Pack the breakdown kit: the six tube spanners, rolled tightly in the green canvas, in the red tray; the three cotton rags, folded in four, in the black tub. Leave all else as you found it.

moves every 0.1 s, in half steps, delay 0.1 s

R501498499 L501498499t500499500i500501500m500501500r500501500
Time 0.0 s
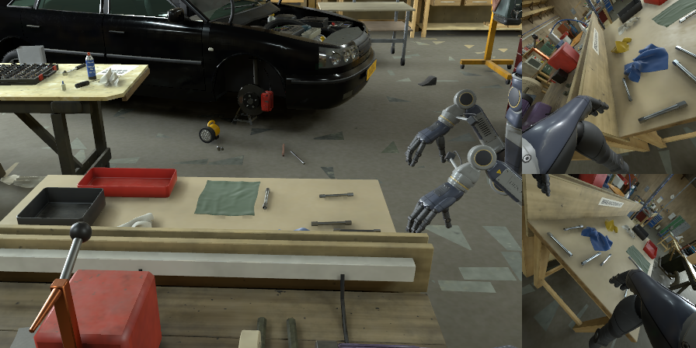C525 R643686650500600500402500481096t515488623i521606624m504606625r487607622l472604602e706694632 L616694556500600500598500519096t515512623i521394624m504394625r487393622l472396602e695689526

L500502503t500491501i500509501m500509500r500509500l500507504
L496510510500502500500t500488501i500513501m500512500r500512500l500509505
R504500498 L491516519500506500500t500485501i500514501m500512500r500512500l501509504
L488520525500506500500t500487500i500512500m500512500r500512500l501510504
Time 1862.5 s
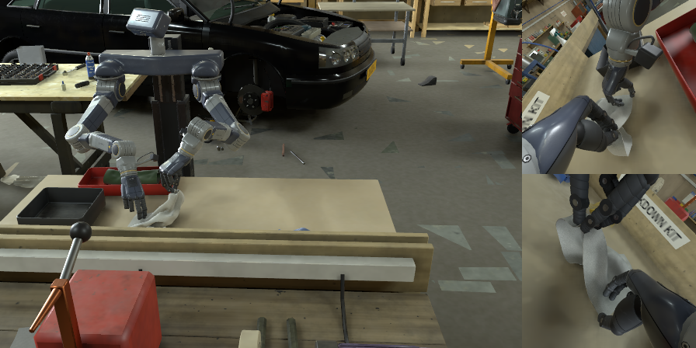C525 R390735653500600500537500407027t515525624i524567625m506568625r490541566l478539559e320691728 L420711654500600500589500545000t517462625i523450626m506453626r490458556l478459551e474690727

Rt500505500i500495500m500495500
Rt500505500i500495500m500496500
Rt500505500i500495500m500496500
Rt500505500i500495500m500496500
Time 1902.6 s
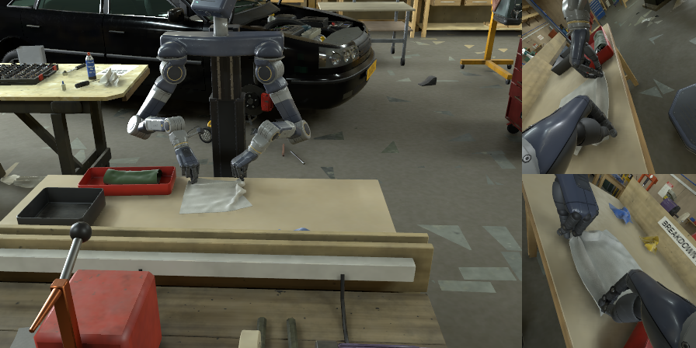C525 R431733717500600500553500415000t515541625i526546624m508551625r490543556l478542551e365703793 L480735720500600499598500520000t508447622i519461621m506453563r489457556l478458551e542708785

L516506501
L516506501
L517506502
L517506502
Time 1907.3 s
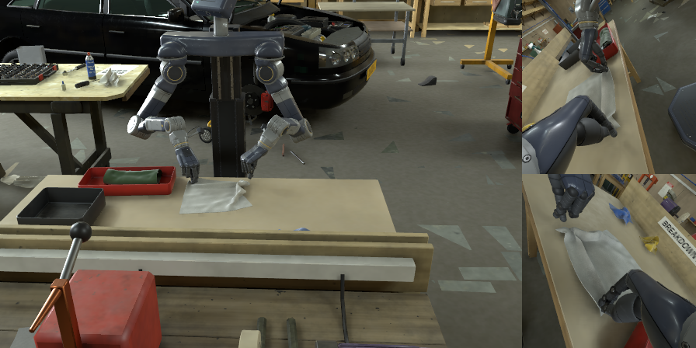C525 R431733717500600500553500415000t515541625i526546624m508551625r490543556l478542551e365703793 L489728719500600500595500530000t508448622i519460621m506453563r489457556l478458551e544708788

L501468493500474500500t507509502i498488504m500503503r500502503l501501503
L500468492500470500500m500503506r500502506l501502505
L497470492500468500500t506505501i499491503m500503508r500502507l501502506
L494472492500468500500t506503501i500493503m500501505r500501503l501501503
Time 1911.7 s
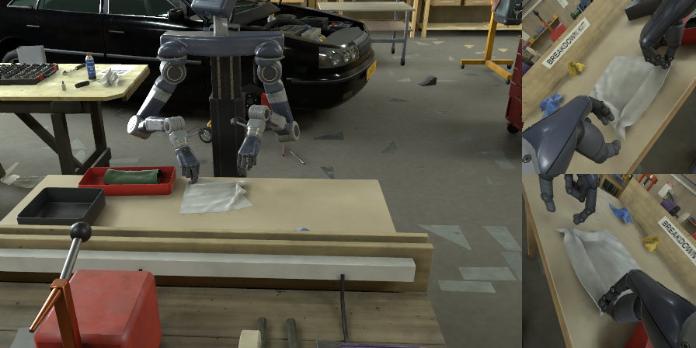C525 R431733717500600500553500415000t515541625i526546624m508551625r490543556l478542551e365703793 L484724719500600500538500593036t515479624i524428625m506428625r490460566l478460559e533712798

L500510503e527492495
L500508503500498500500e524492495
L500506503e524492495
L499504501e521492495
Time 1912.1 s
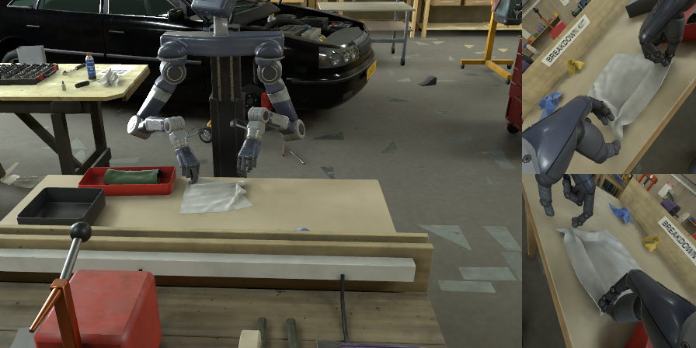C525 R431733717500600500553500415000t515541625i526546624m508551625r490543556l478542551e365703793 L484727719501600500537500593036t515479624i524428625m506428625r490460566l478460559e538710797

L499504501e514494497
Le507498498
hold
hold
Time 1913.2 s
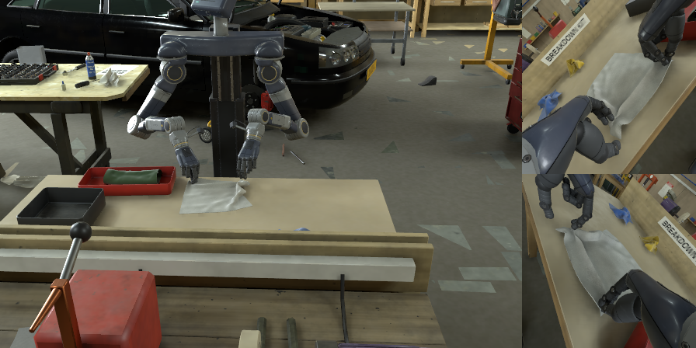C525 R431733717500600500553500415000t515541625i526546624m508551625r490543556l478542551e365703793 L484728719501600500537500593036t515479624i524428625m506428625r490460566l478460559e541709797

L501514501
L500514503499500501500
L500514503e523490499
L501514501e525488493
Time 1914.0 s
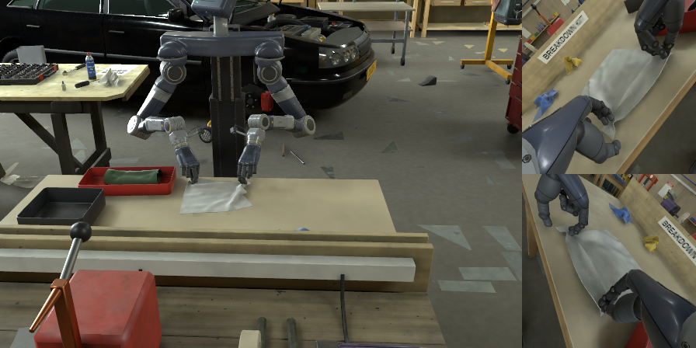C525 R431733717500600500553500415000t515541625i526546624m508551625r490543556l478542551e365703793 L484734719500600500537500593036t515479624i524428625m506428625r490460566l478460559e548706796

hold
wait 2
L500502503
hold
L501502501
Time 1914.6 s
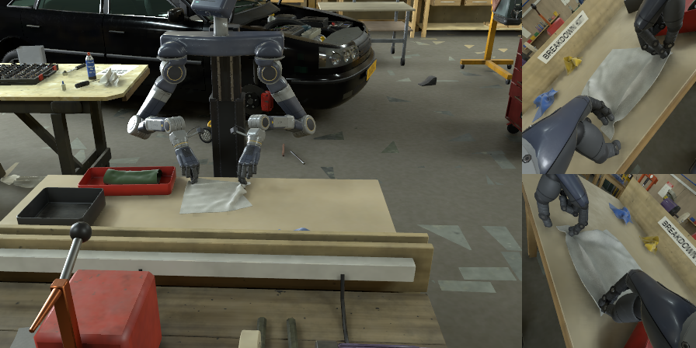C525 R431733717500600500553500415000t515541625i526546624m508551625r490543556l478542551e365703793 L484734720500600500537500593036t515479624i524428625m506428625r490460566l478460559e548705796

L500504500
hold
L500504503
Lm501499500
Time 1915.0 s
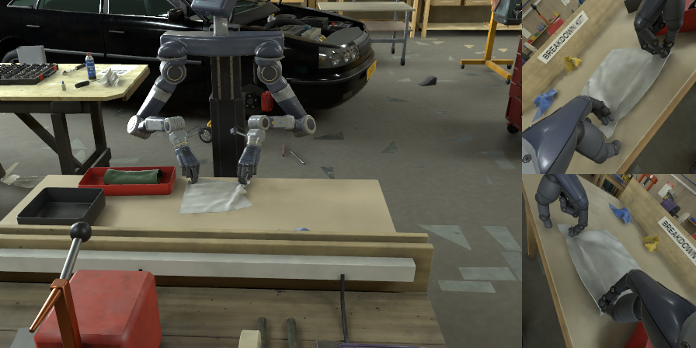C525 R431733717500600500553500415000t515541625i526546624m508551625r490543556l478542551e365703793 L484734719500600499537501593035t515479624i524428625m506428625r490460566l478460559e548705796

hold
hold
Lt500496500i500504500m500504500
hold
Lm499504500
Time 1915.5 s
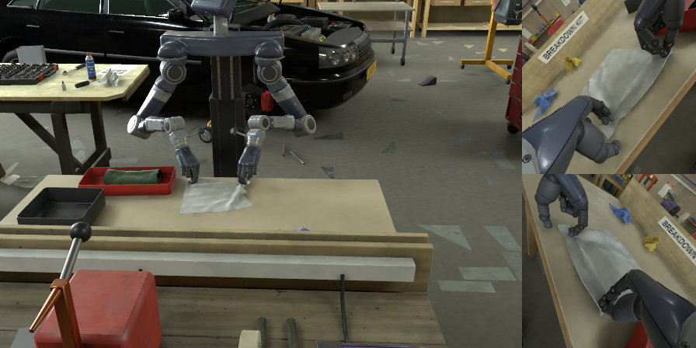C525 R431733717500600500553500415000t515541625i526546624m508551625r490543556l478542551e365703793 L484734719500600499537501593032t515477624i524430625m507430625r490460566l478460559e548705796

Lt500497500i500504500m500504500
Lt500497500m500504500
Li500504500m500504500
L500502503t500497500i500504500m500504500
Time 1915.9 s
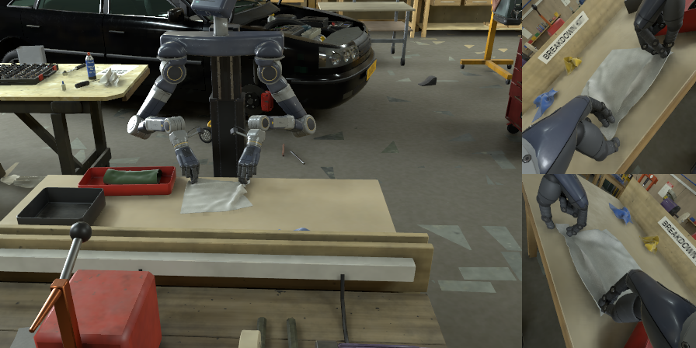C525 R431733717500600500553500415000t515541625i526546624m508551625r490543556l478542551e365703793 L484734719500600499537501593024t515473624i524434625m507434625r490460566l478460559e548705796

Lt500497500m500504500
Lt500497500i500504500m500504500
Lt500497500i500504500m500504500
Lt499497500m500504500
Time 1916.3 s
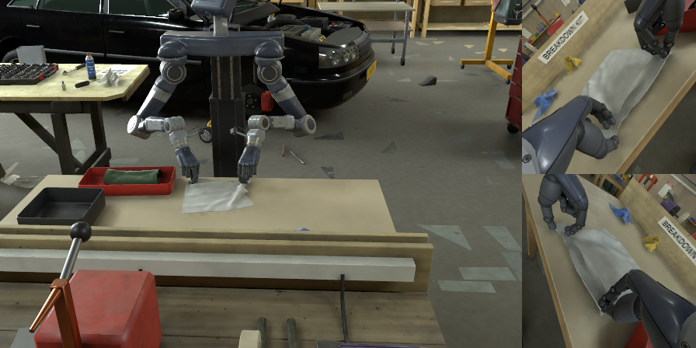C525 R431733717500600500553500415000t515541625i526546624m508551625r490543556l478542551e365703793 L484734719500600499537501593016t516470624i524438625m506439625r490460566l478460559e548705796

Lt499497500i500504500m500505500
Lt500497500i500504500m500505500
Lt500496500m500505500
Li500504500m500505500
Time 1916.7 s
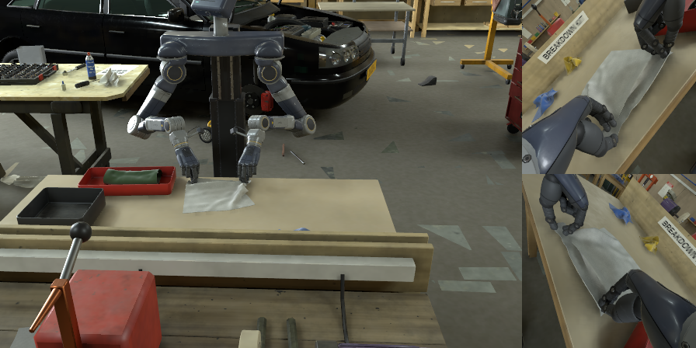C525 R431733717500600500553500415000t515541625i526546624m508551625r490543556l478542551e365703793 L484734719500600499537501593008t515467624i524443625m507444625r490460566l478460559e548705796

Lt500496500i500504500m500505500
Lt500495500i500504500m500505500
Lt500494500i500504500m500506500
Lt500493500i500504500
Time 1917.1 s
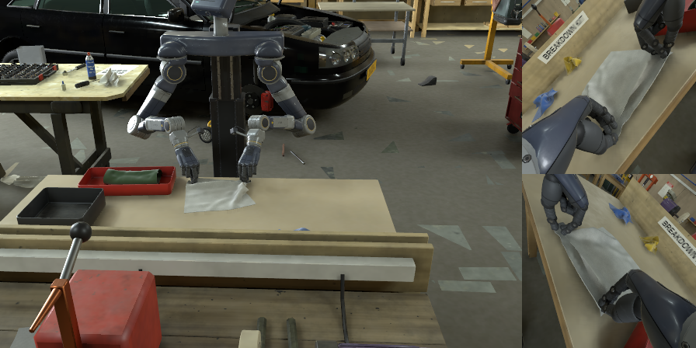C525 R431733717500600500553500415000t515541625i526546624m508551625r490543556l478542551e365703793 L484734719500600499537501593001t515465625i524447625m507449626r490460566l478460559e548706796

Lt500492499i500505499
Lt499491499m499501499
L501504501t500489496i499502499m499505497r500500499
Lt501482493i497505498m499508496r500500497l501500498
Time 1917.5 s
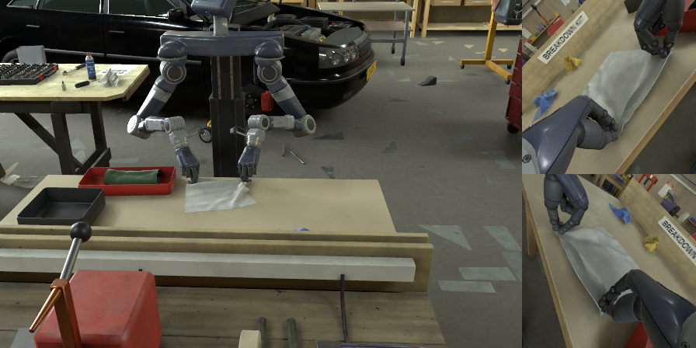C525 R431733717500600500553500415000t515541625i526546624m508551625r490543556l478542551e365703793 L484734720500600499537501593000t515460626i524451625m506452626r490460566l478460559e548706796

L501502501t502478490i497509496m499511494
Li497509496r500500497l501500497
Lt501481492m499508495r500500497
Lr500500497l501500498
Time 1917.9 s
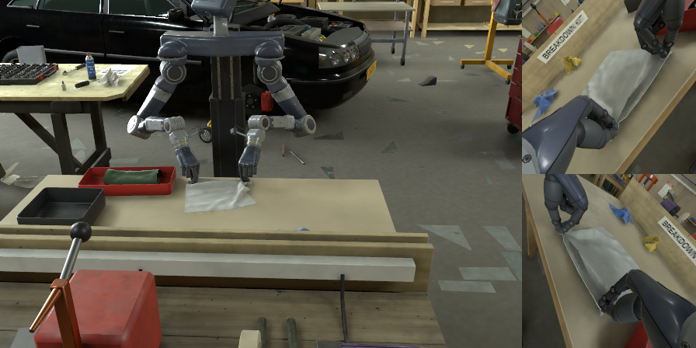C525 R431733717500600500553500415000t515541625i526546624m508551625r490543556l478542551e365703793 L484734719500600500537500593000t516455623i524450625m505457623r490460562l479460556e548706796

L501502501r500500497l500500498
Lr500500497l500500498
Ll500500498
Lr500499497l500499498
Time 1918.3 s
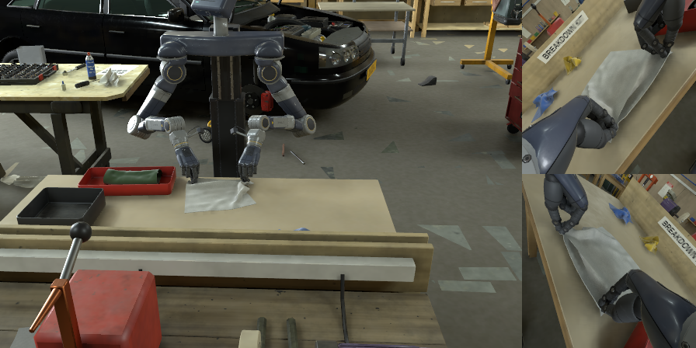C525 R431733717500600500553500415000t515541625i526546624m508551625r490543556l478542551e365703793 L484734719500600500537501593000t516455624i524450625m506457623r490460559l479460554e548705796

Ll500499498
hold
Lr500499499l500499499
Ll500499499
Lr500498499
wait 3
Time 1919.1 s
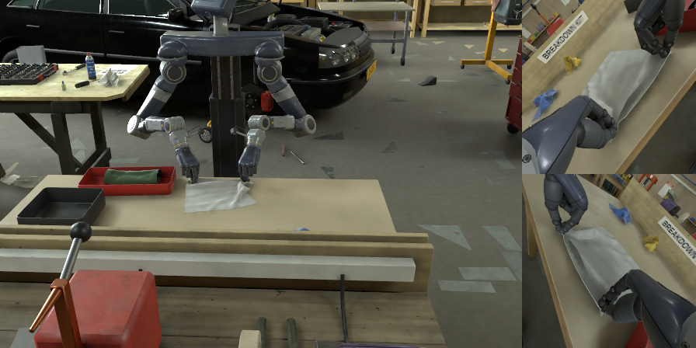C525 R431733717500600500553500415000t515541625i526546624m508551625r490543556l478542551e365703793 L484734719500600500537501593000t516455624i524450625m506457623r490457556l478458551e548705796

Lr499499500
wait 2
R501486499500502500500 L501488496
R501470496500506500500 L501470487500502500500
R501456490501508501500 L499454480500504500500
R501450484501508501500 L498446476501504499500
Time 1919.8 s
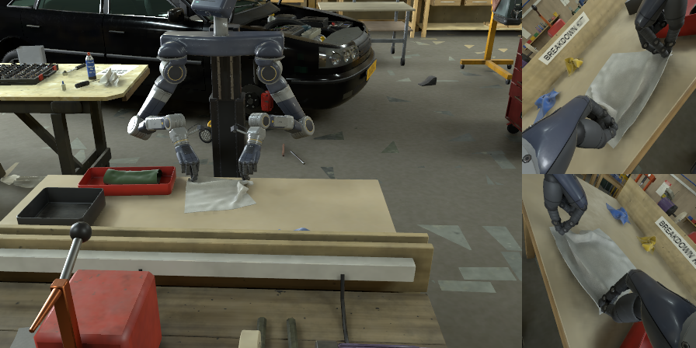C525 R431728715500600500549500413000t515541625i526546624m508551625r490543556l478542551e366703789 L484729717500600500538500593000t516455624i524449625m506457623r490457556l478458551e544708793

R501448479 L497444470501504499500
R499448472499504501500 L499448466500504500500
R499448469500504500500 L500448465497504500500
R500450467 L500448462497504500500t500493497i499505498m500498499r500501501l501500501
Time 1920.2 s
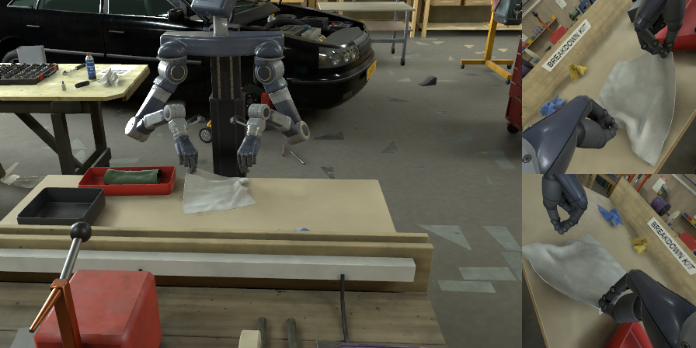C525 R431716709500600501546501411000t515541625i526546624m508551625r490543556l478542551e365700777 L484717709501600500541500591000t516455624i524449625m506457623r490457556l478458551e541707779

R500448467499502499500 L498448460500504500500t500497499i499503499m500496501r500500499l500499500
R497448468497504500500e489462444 L498448460t499501500i500501500m500495502r500501501l501501501
R497448468500504500500 L497448462500502500500t499500499i499502499m500497501r500501503l501501503
R499448466500504500500 L497448462499504501500m500497501r500501504l501502503e514456437
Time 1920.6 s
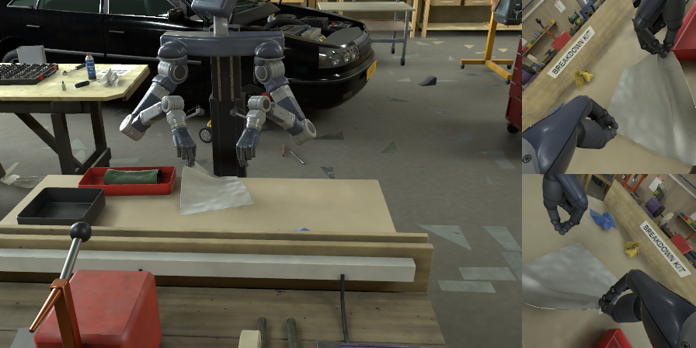C525 R430705702500600500544500410000t515541625i526546624m508551625r490543556l478542551e363692765 L483706700501600501543499590000t516456623i524448626m505453624r490458558l479459552e545699762

R499450466 L499448463499504501500t499499499r500501503l500501503
R497450468 L500448462
R497450468500502500500 L498450460500502500500i500503499
R497450465500504500500 L498450460500504500500
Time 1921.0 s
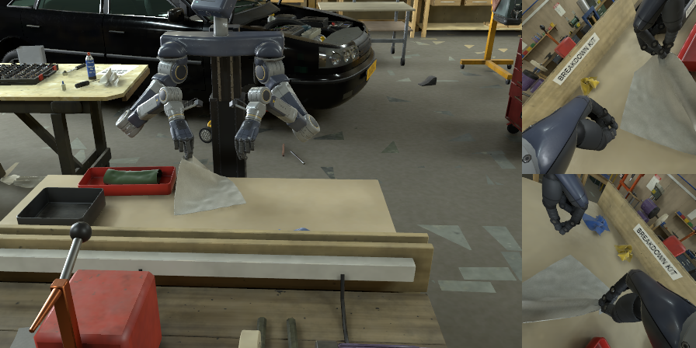C525 R430694694500600501543501410000t515541625i526546624m508551625r490543556l478542551e364684755 L483695691500600501545499589000t516456623i524448626m505453624r490459561l478460555e547689750

R497454462 L498452458
R498456458499502499500 L498456455499504501500
R497460453 L498460452
R497464451 L498464449m499497501
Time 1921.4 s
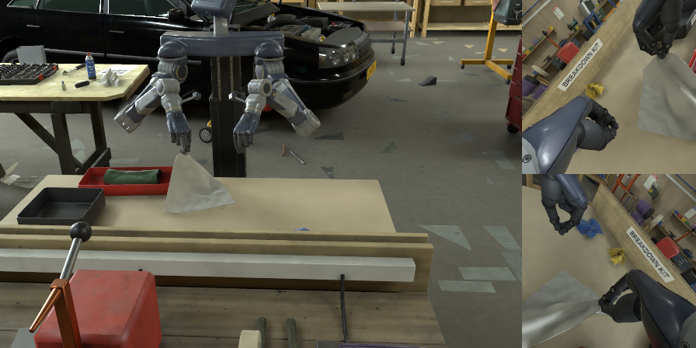C525 R429685684500600501542501409000t515541625i526546624m508551625r490543556l478542551e366676747 L482685681500600501548500588000t516456623i525448626m505453624r490459561l478460555e545680741

R497466448e510458468 L497468448499502499500t500500499e490456466
R498468446 L496470445
R496470445 L496470445
R496470445 L498468446499502501500
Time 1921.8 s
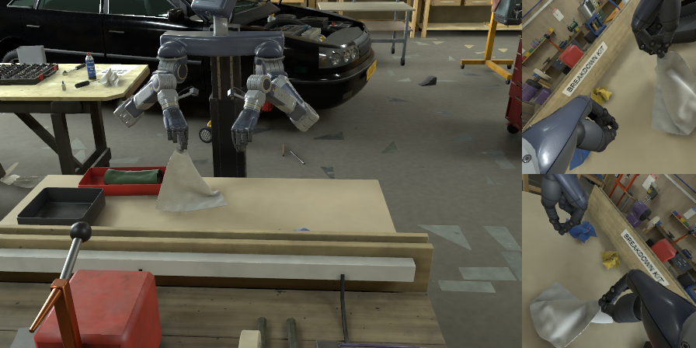C525 R429678672500600501542501409000t515541625i526546624m508551625r490543556l478542551e369667740 L481679668501600501549499587000t516457623i525449625m504450624r490459561l478460555e542671734

R495468446 L498468446t500498500i499501500
R497468448 L498470446500502500500m501500500
R498470446 L495470446499502499500
R498470446 L495470446497502500500i499502499m501501500
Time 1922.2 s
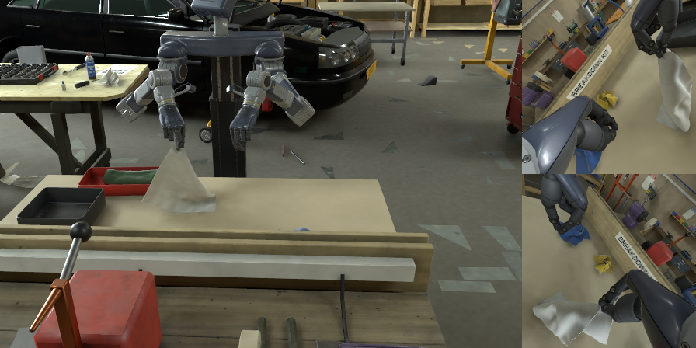C525 R428672659500600501542501409000t515541625i526546624m508551625r490543556l478542551e374659734 L481672656501600501550499586000t515457623i524449626m505450625r490459561l478460555e537662728

R497472451 L498470449m500501500
R497472456 L500472456499502501500
R497480468 L497480468
R498486479 L498486479
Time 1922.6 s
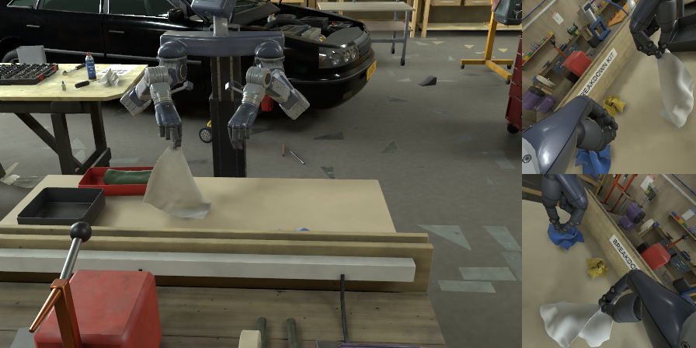C525 R427667649500600501542501409000t515541625i526546624m508551625r490543556l478542551e380652730 L480667646500600501552500586000t515457623i524449625m505450625r490459561l478460555e531655723

R500492492 L500492492499500499500
R500496500 Lt501498499
hold
Lm500501499
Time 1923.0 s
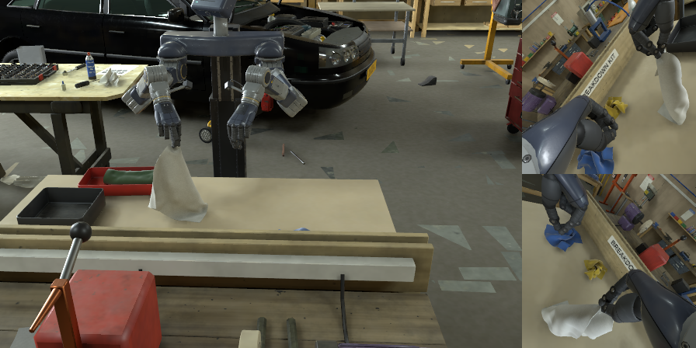C525 R427666647500600500542500409000t515541625i526546624m508551625r490543556l478542551e381651730 L480666644500600500552500586000t516457623i524449625m505450625r490459561l478460555e530653723

hold
Lm501501500
hold
L500498503
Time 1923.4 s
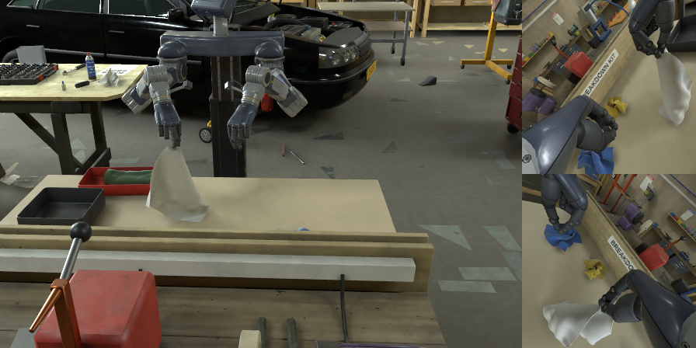C525 R427666647500600500542500409000t515541625i526546624m508551625r490543556l478542551e381651730 L480666644500600500552500586000t516458623i524449625m506450625r490459561l478460555e530653723

hold
hold
hold
hold
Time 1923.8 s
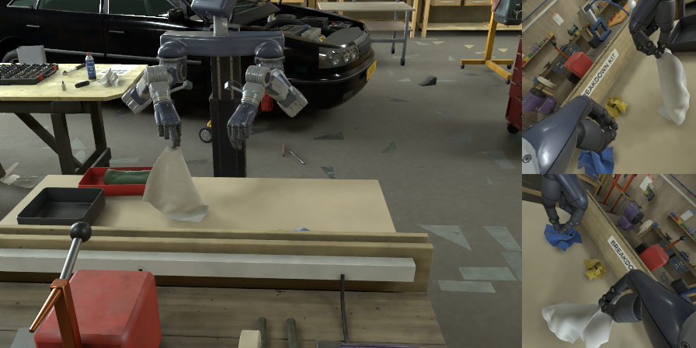C525 R427666647500600500542500409000t515541625i526546624m508551625r490543556l478542551e381651730 L480666644500600500552500586000t516458623i524449625m506450625r490459561l478460555e530653723

hold
hold
hold
hold
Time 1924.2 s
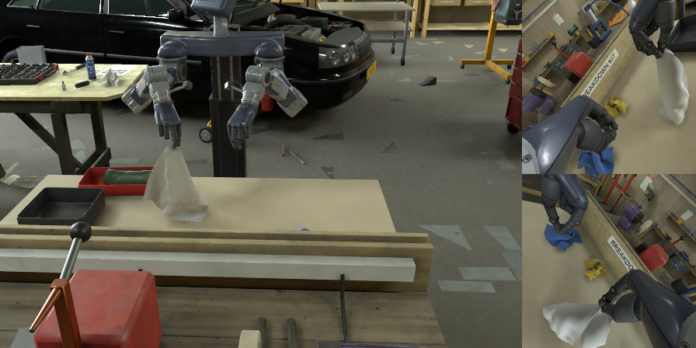C525 R427666647500600500542500409000t515541625i526546624m508551625r490543556l478542551e381651730 L480666644500600500552500586000t516458623i524449625m506450625r490459561l478460555e530653723

L500498503
hold
hold
hold
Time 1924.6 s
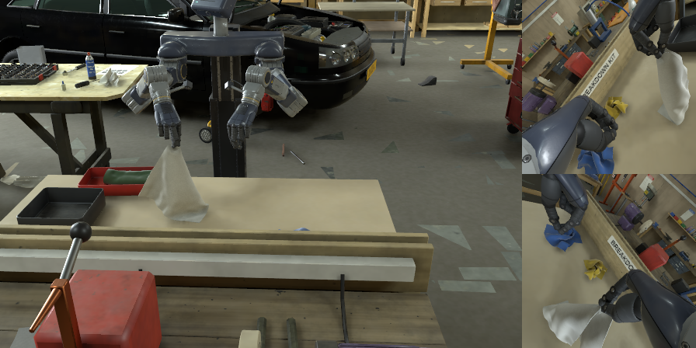C525 R427666647500600500542500409000t515541625i526546624m508551625r490543556l478542551e381651730 L480666644500600500552500586000t516458623i524449625m506450625r490459561l478460555e530653723

hold
hold
Li499502499
hold
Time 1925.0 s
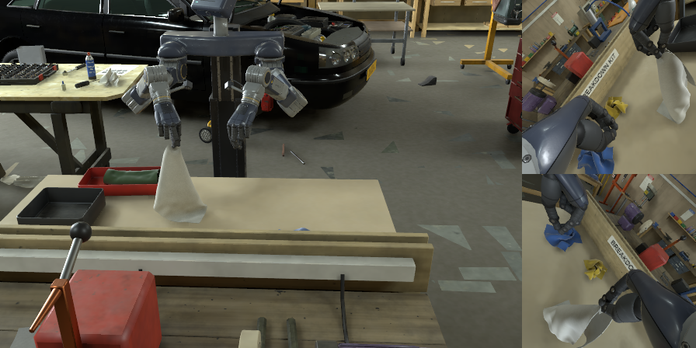C525 R427666647500600500542500409000t515541625i526546624m508551625r490543556l478542551e381651730 L480666644500600500552500586000t516458623i524449625m506450625r490459561l478460555e530653723

hold
hold
Lt501497500
hold
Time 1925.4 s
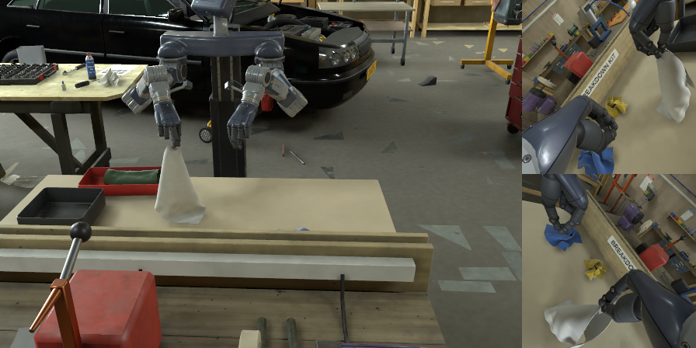C525 R427666647500600500542500409000t515541625i526546624m508551625r490543556l478542551e381651730 L480666644500600500552500586000t516458623i524449625m506450625r490459561l478460555e530653723

hold
Lm500502499
hold
hold
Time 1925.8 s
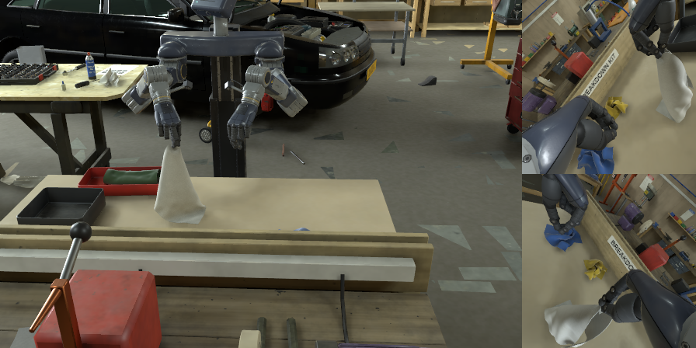C525 R427666647500600500542500409000t515541625i526546624m508551625r490543556l478542551e381651730 L480666644500600500552500586000t516457624i524449625m506450625r490459561l478460555e530653723

hold
hold
Li500503500
hold
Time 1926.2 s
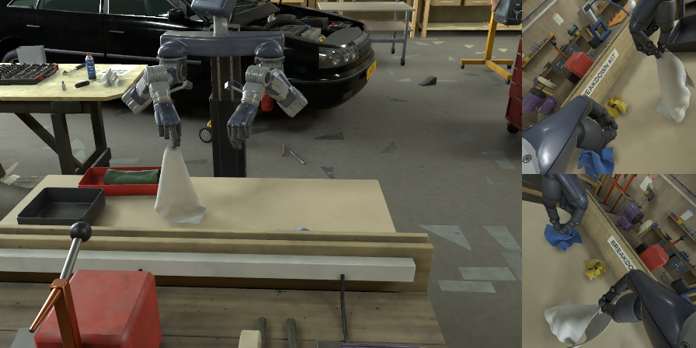C525 R427666647500600500542500409000t515541625i526546624m508551625r490543556l478542551e381651730 L480666644500600500552500586000t516457624i524448626m506450625r490459561l478460555e530653723

hold
hold
Li499502499
hold
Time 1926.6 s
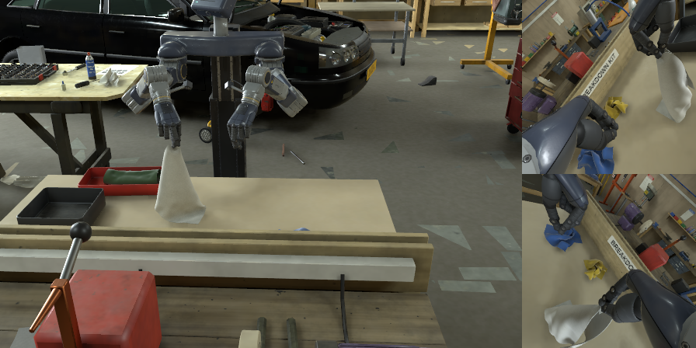C525 R427666647500600500542500409000t515541625i526546624m508551625r490543556l478542551e381651730 L480666644500600500552500586000t516458624i524450626m506451625r490459561l478460555e530653723

hold
Lt500497498
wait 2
Li500499500
hold
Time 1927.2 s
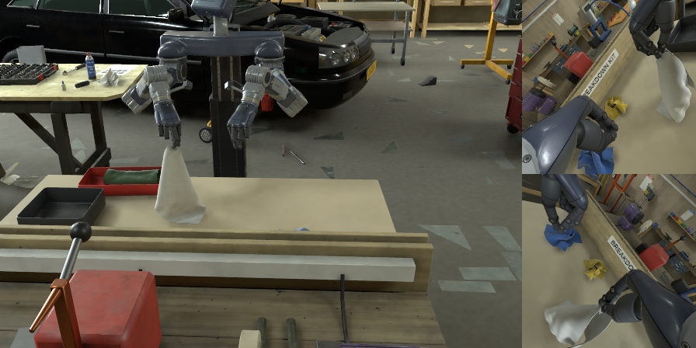C525 R427666647500600500542500409000t515541625i526546624m508551625r490543556l478542551e381651730 L480666644500600500552500586000t515459623i523451625m506451625r490459561l478460555e530653723

R502492507 L502500513499502501500t500499499i501495501m500498500
R505480513500502500500 L504502528497504503500t500511501i503485502m500486501r500500502l501500502e523516510
R509468522500504500500e496480499 L507504545494508503500t500524501i502473502m501479502l501501504
R513458531499506501500 L511506559493510505500t500526500i502473499m500478500r500500502
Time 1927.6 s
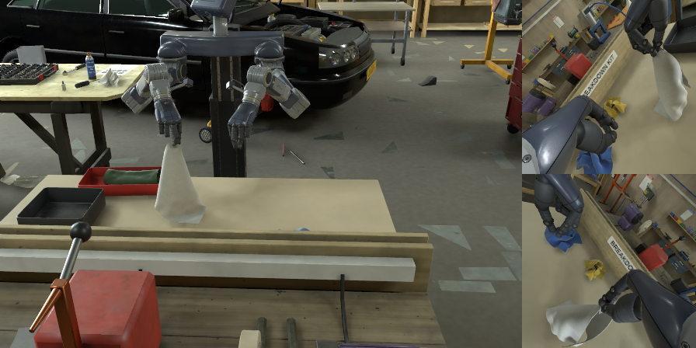C525 R428662649500600500540500408000t515541625i526546624m508551625r490543556l478542551e380649730 L481667649499600498554503584016t515470624i525438627m507439626r490459562l479460557e535657725

R514454535500506500500 L513510566493512507500t500518500i499482499m500482500r500500502l500500502
R515454533500506500500 L513510569493512507500t500508500i499492499r500500502l500500501
R514454532500506500500 L511510567493512505500t500502500r500500502
R514454532500506500500 L510510566493512505500i499500499
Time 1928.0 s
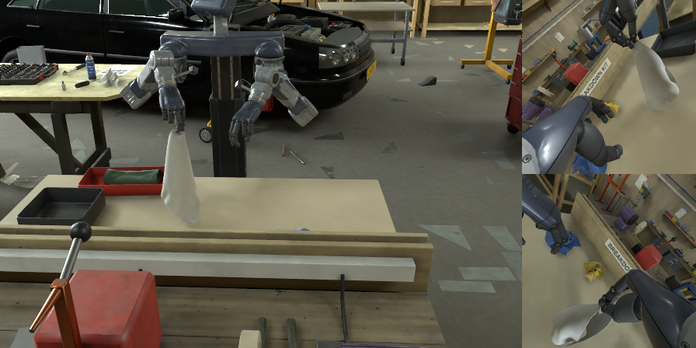C525 R431652656500600500536500407000t515541625i526546624m508551625r490543556l478542551e379645730 L483669663494599492561510579051t515487624i525420626m507421626r490459565l479461559e543669733

R514454532500506500500 L510510563495512506500r500501501
R513456531 L509510560495512506500t500499501e524536536
R509464525501504501500 L508508551496510504500
R508476518 L506504538497506503500t500499500
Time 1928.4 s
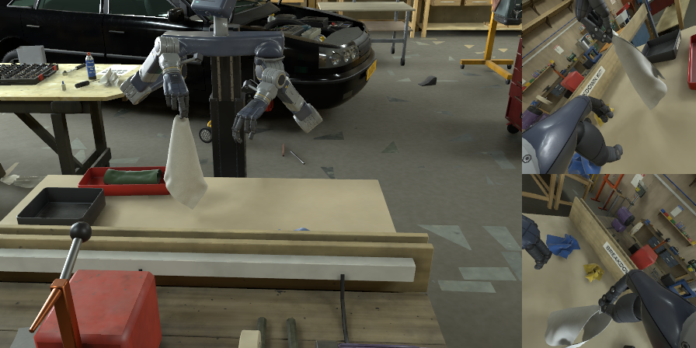C525 R434643662500600500532500405000t515541625i526546624m508551625r490543556l478542551e380640729 L485671676489599488567517573050t515486625i524421625m507421626r490460566l479461559e548677741

R503486511500502500500 L502502521499504501500
R500494506 L500500508
hold
hold
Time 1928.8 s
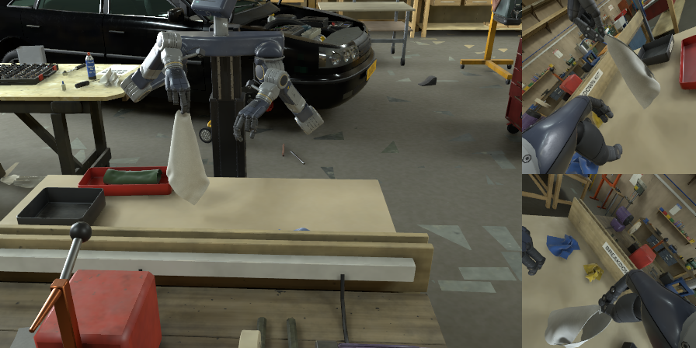C525 R435642663500600500532500405000t515541625i526546624m508551625r490543556l478542551e381639729 L486671678488598487568518571049t515486624i524420625m507421626r490460566l479461559e549679743

hold
hold
hold
hold
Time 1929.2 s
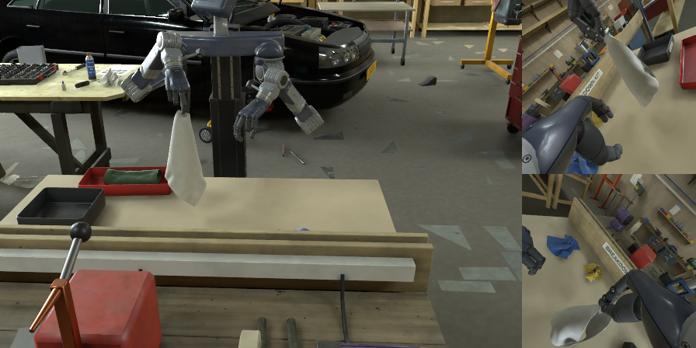C525 R435642663500600500532500405000t515541625i526546624m508551625r490543556l478542551e381639729 L486671678488598487568517571049t515486624i524420625m507421626r490460566l479461559e549679743

hold
hold
hold
hold
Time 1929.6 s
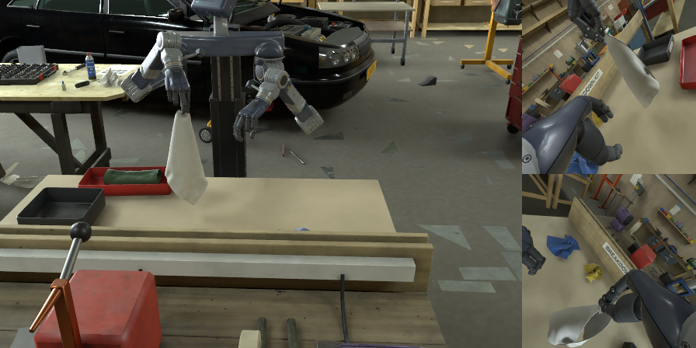C525 R435642663500600500532500405000t515541625i526546624m508551625r490543556l478542551e381639729 L486671678488598487568517571049t515486624i524420625m507421626r490460566l479461559e549679742

hold
hold
hold
hold
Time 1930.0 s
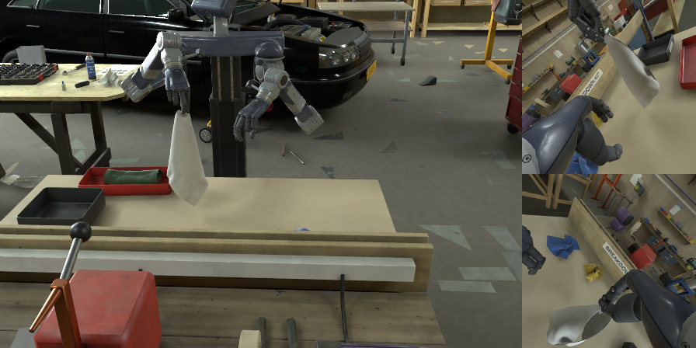C525 R435642663500600500532500405000t515541625i526546624m508551625r490543556l478542551e381639729 L486671678488598487568517571049t515486624i524420625m507421626r490460566l479461559e549679742

hold
hold
hold
hold
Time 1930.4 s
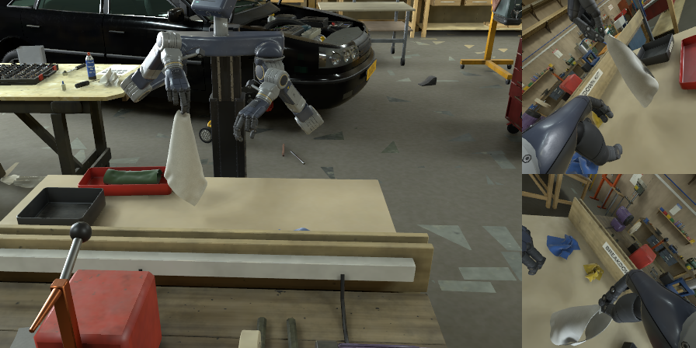C525 R435642663500600500532500405000t515541625i526546624m508551625r490543556l478542551e381639729 L486671678488598487568517571049t515486624i524420625m507421626r490460566l479461559e549679742

hold
hold
hold
hold
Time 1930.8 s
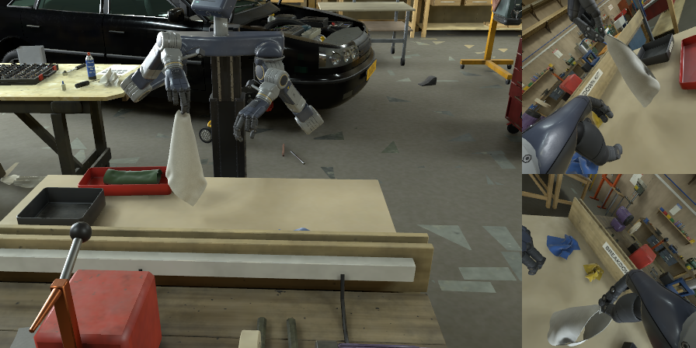C525 R435642663500600500532500405000t515541625i526546624m508551625r490543556l478542551e381639729 L486671678488598487568517571049t515486624i524420625m507421626r490460566l479461559e549679742

hold
hold
hold
hold
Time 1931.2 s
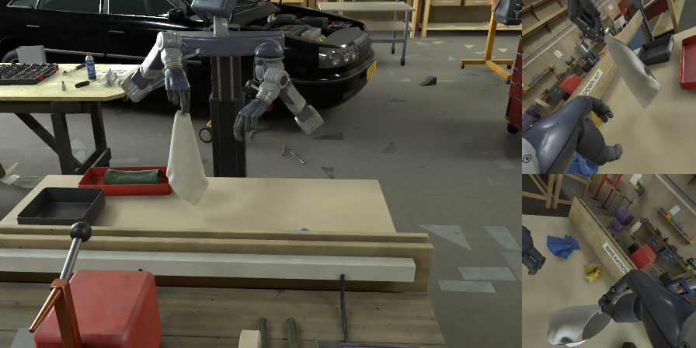C525 R435642663500600500532500405000t515541625i526546624m508551625r490543556l478542551e381639729 L486671678488598487568517571049t515486624i524420625m507421626r490460566l479461559e549679742

hold
hold
hold
hold
